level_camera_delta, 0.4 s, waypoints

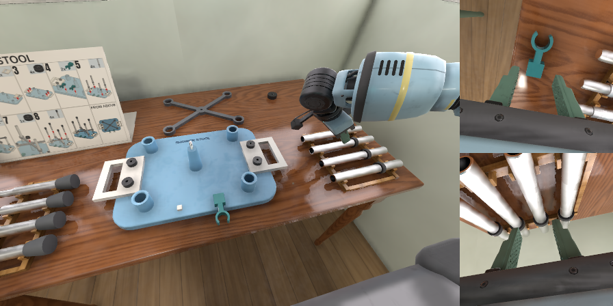R 333 362 412, 63 76 15, -23 0 97, 45. L -688 384 167, 0 100 0, 96 0 29, 49. Base. Camera 449, 0 74 67, 100 0 0

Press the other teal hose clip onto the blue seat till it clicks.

R500500500500499500500 L501508498500500500500
